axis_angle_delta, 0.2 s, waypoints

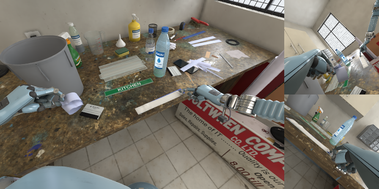R 583 -114 914, 12 13 -98, 64 75 17, 0, tips 35 119 86, 32 167 127, 6 62 69, -9 58 63, -21 58 57. L 272 389 1088, 51 -25 -82, -73 38 -57, 0, tips 18 -83 125, 17 -98 127, 7 -73 70, -10 -65 58, -22 -62 51. Head 17 49. Camera 101 23 1435, 63 20 -75, 30 -96 0

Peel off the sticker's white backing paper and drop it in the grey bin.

right position: 0.0 0.0 -0.2; rotation: -0.84 0.52 -0.15 0.6; thumb: 0.0 0.0 0.0; index: 0.0 -0.3 0.2; middle: 0.0 -0.1 0.0; ring: 0.0 0.0 0.0; little: 0.0 0.0 0.1
left position: 3.6 0.0 9.2; rotation: -0.30 -0.77 0.57 14.6; thumb: -0.1 -1.0 -0.5; index: 0.1 1.0 -0.3; middle: 0.1 0.2 -0.2; ring: 0.0 0.0 0.0; little: 0.1 0.0 0.1
head: -0.7 0.5
